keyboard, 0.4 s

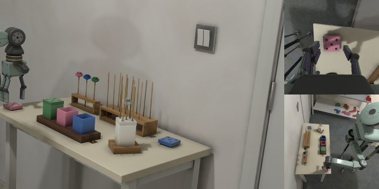R -484 469 1741, 0 100 0, 64 0 77, 70. Base. Camera 520, 2 23 97, 100 -8 0

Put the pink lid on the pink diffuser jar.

> a1 f2 w1
